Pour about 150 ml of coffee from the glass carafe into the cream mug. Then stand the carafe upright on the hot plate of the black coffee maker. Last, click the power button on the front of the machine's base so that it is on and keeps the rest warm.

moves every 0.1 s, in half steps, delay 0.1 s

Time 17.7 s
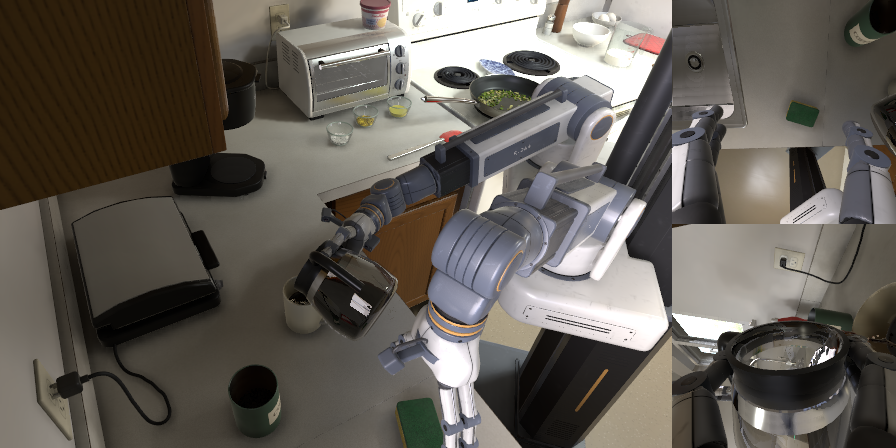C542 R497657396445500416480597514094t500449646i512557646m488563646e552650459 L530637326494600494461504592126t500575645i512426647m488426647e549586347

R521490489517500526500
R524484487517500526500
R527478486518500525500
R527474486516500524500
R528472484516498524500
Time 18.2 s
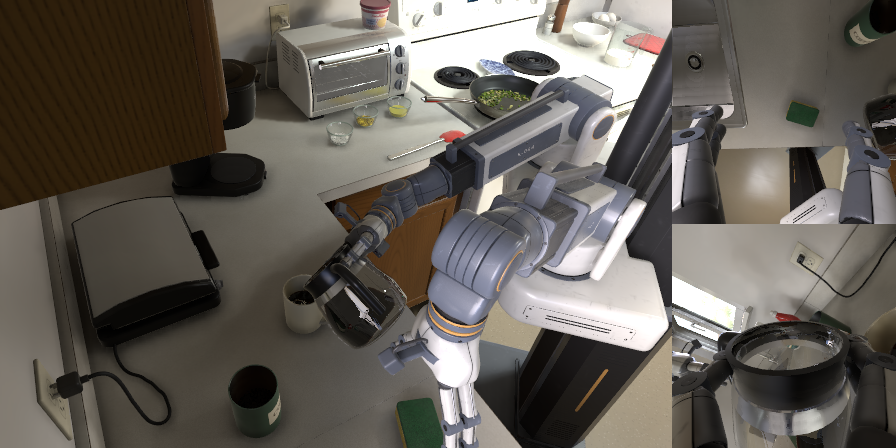C542 R503653392445501416454583531094t500449646i512557646m488563647e558648456 L530637326494600494461504592126t500575645i512426647m488426647e549586347

R523476488512500519500
R516482493506500513500
hold
R503494502500500500500
hold
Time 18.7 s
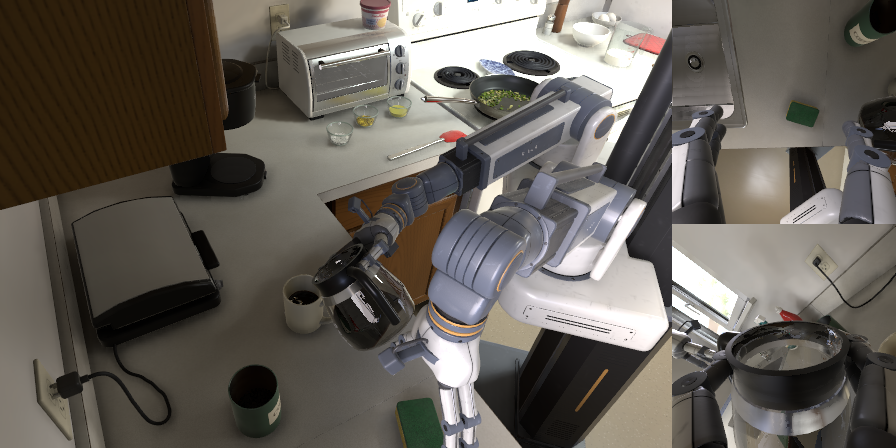C542 R506650390445500416444575536094t500449646i512557646m488563647e561646454 L530637326494600494461504592126t500575645i512426647m488426647e549586347

hold
hold
hold
hold
hold
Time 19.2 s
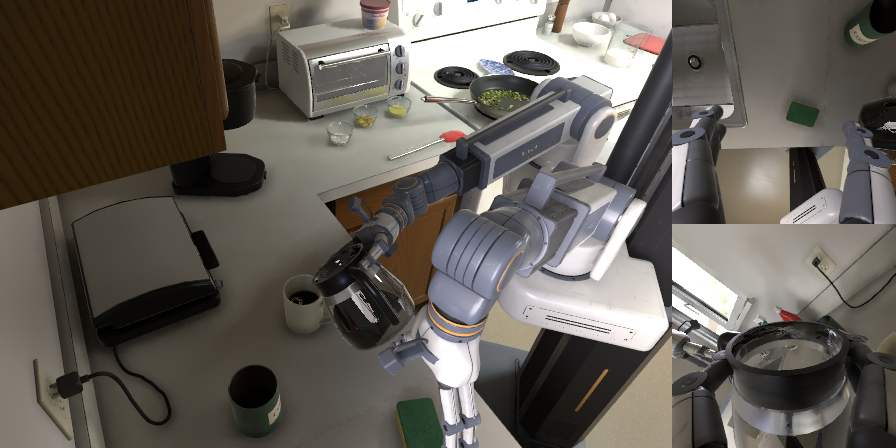C542 R506650390445500416444575537094t500449646i512557646m488563647e561645454 L530637326494600494461504592126t500575645i512426647m488426647e549586347

hold
R504494512498496499500
R508494526500492500500
R508496540501490503500
R511496551501488505500
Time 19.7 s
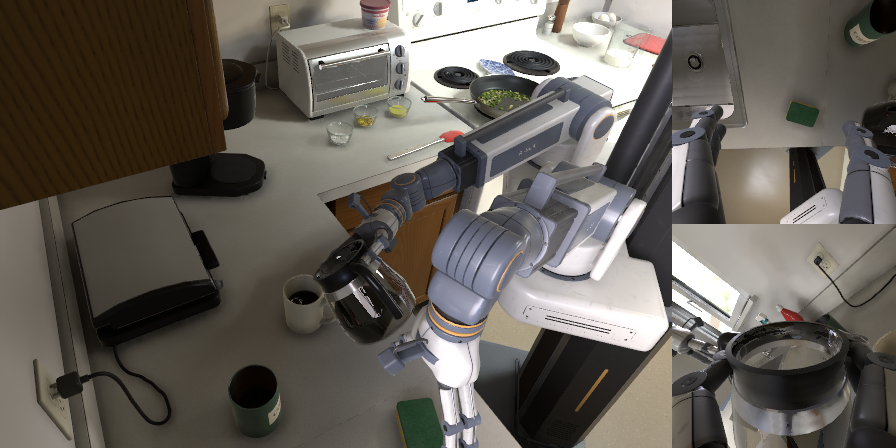C542 R507650393449500414442574535094t500449646i512557646m488563647e561645457 L530637326494600494461503592126t500575645i512426647m488426647e549586347

R513496564504484509500
R514496574508484514500
R511496579511484521500
R510494581512486526500
R503496579512490531500
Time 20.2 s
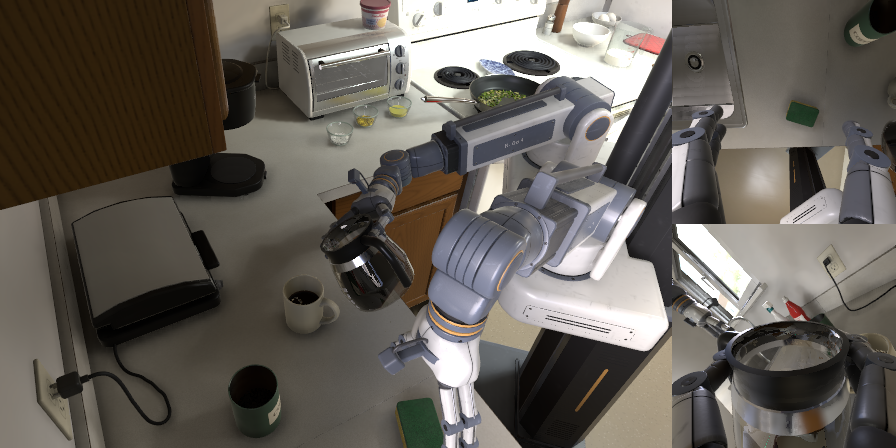C542 R510650411461500408428562531094t500449646i512557646m488563647e558645473 L530637326494600494461503592126t500575645i512426647m488426647e549586347

R499498574512494531500
R495498570512498531500
R492498568513500533500
R486500566513502533500
R481502566512506531500
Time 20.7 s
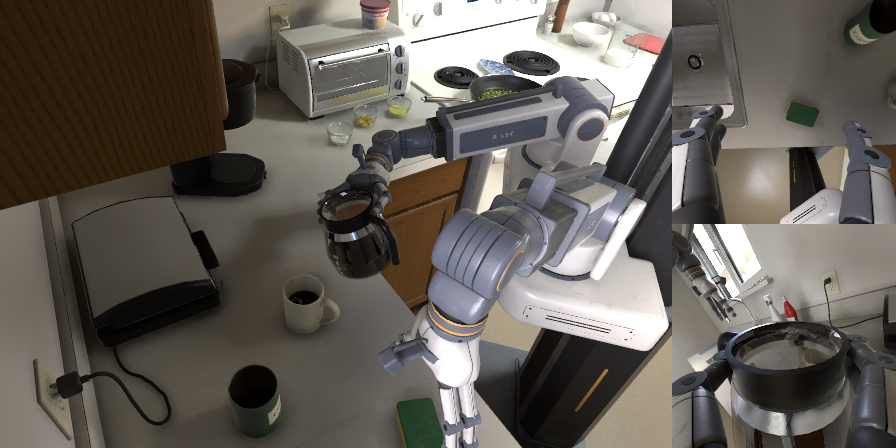C542 R508651433464500407411529535094t500448646i512557646m488562647e555646492 L530637326494600494461503592126t500575645i512426647m488426647e549586347

R476502567513510529500
R469502570513514529500
R461504577512520523500
R453506581510524518500
R446508582505528510500
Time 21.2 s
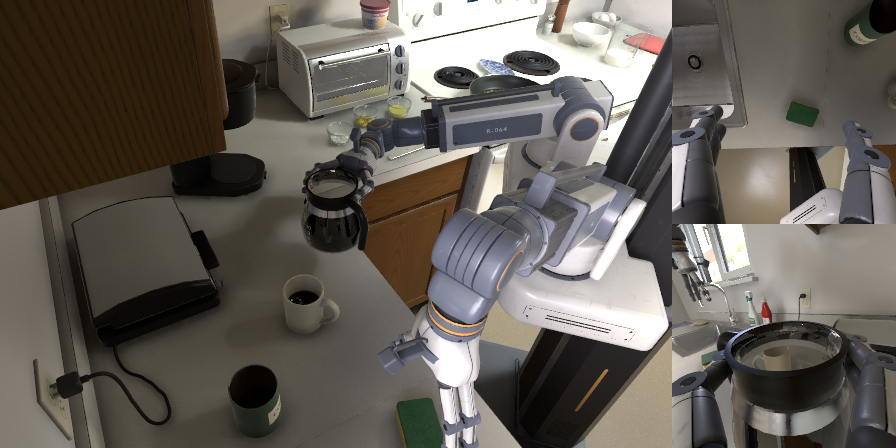C542 R498653453450500413413503550094t500448645i512557646m488562647e553648504 L530637326494600494461504592126t500575645i512426647m488426647e549586347

R444510581502532504500
R442510580500534500500
R442508580500536500500
R441506581501536498500
R441504581501536498500
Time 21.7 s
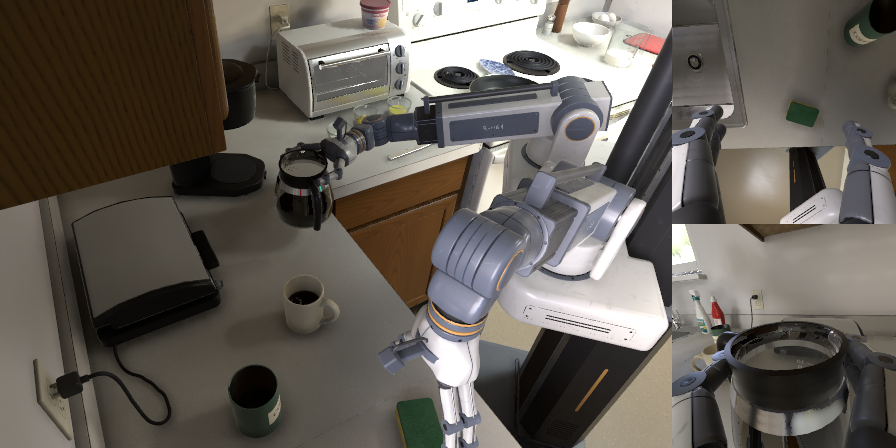C542 R481657475426501433433501574094t500448645i512557646m488562647e551650512 L530637326494600493461504592126t500575645i512426647m488426647e549586347

R442502580500536500500
R442502577500534500500
R445500572500530500500
R448496567500528500500
R450494559500524500500
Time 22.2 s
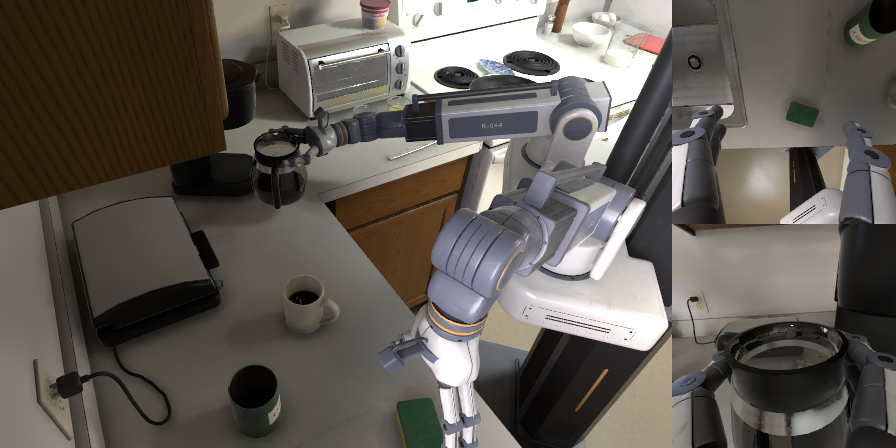C542 R464658496409501458458500591094t500448645i512557646m488562647e544652517 L530637326494600493461504592126t500575645i512426647m488426647e549586347

R452494553498520499500
R454496545500518500500
R456496541500516500500
R458496535500514500500
R460494532499512502500
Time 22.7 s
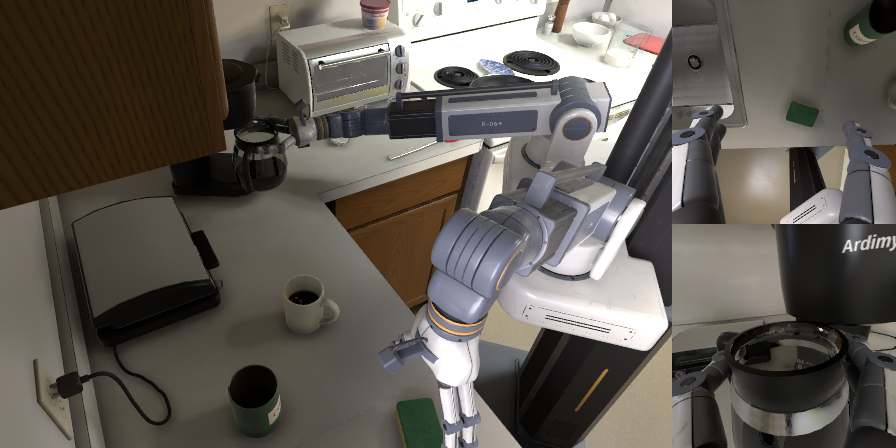C542 R451659508404501473473501596094t500448645i512557646m488562647e534652520 L530637326494600493461504592126t500575645i512426647m488426647e549586347

R463494527499512502500
R466494526500510500500
R467494524500508500500
R468494523500508500500
R467494520500508500500
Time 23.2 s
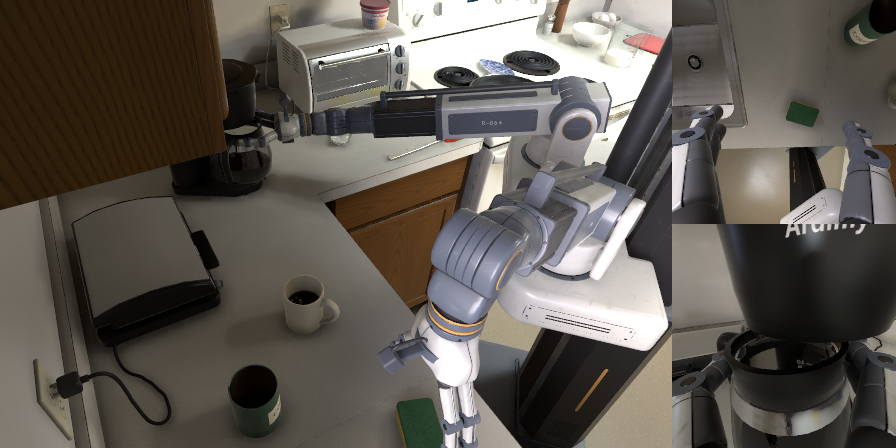C542 R441658514402501480480501598094t500448645i512557646m488562647e527653522 L530637326494600493461504592126t500575645i512426647m488426647e549586347

R469494516500506500500
R475494515500504500500
R484496511
R491498506500502500500
R499502502
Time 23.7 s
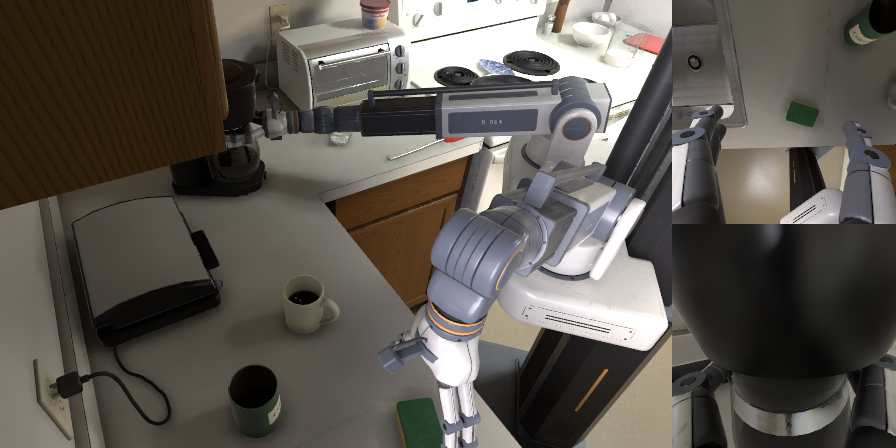C542 R433659519401501485485501599094t500448645i512557646m488562647e519653523 L530637326494600493461504592126t500575645i512426647m488426647e549586347

R503504499501500503500
R504504500
R504502500
hold
R503496499t500532496m500473501
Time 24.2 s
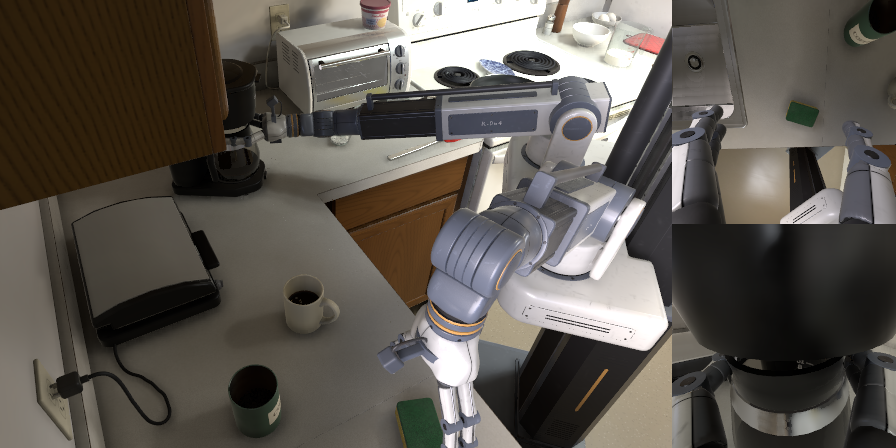C542 R434661518401500485485500599094t500448645i512557646m488562647e519655523 L530637326494600493461504592126t500575645i512426647m488426647e549586347

hold
hold
R502498501t500516500i500486501m500486502
Rt500499500i500500501m500500501
Rt500499500i500501500m500501500
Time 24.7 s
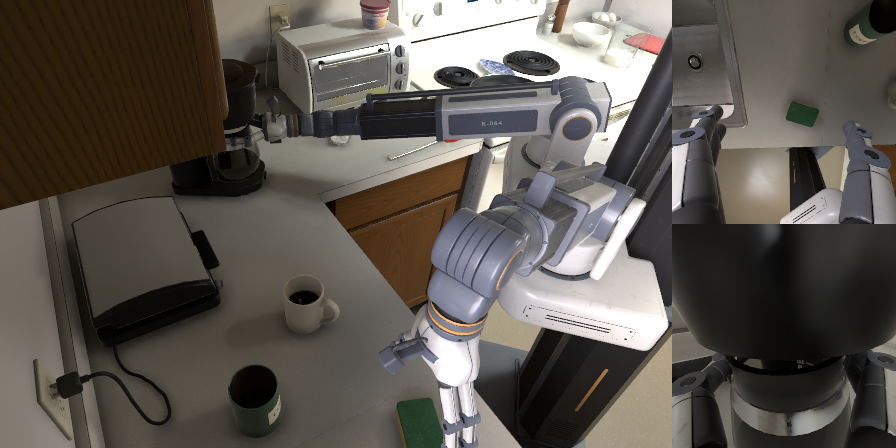C542 R433661518401500485485500599096t500447645i512558646m488563646e518655523 L530637326494600493461504592126t500575645i512426647m488426647e549586347

Rt500498500i500502500m500502500
R503498499t500497500i500503500m500502500
Rt500489500i500507500m500507500
Rt500481500i500515500m500507501
Ri500514499m500507500
